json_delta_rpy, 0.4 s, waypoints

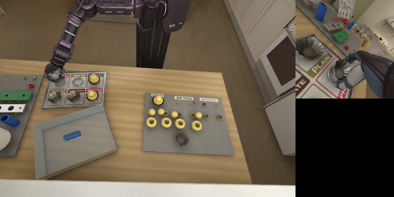R 92 -746 52, 0 0 -100, -34 -94 0, 54, tips 13 6 104, 20 73 105, 5 72 105, -8 35 48, -18 35 43. Base. Camera 754 -566 770, -40 28 -87, 46 89 7

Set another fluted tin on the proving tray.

{"arm": {"position": {"x": -0.4, "y": 0.1, "z": -19.7}, "grip": 0.48, "thumb": {"thumb_x": 0.1, "thumb_y": 7.4, "thumb_z": 0.0}, "index": {"index_x": -0.7, "index_y": -4.0, "index_z": 0.2}, "middle": {"middle_x": 0.0, "middle_y": -4.0, "middle_z": -0.6}, "ring": {"ring_x": -0.1, "ring_y": 0.1, "ring_z": -0.2}, "little": {"little_x": 0.2, "little_y": 0.0, "little_z": -0.1}}, "base": {"forward": 0.1, "left": 0.2, "turn_left": 0.0}}
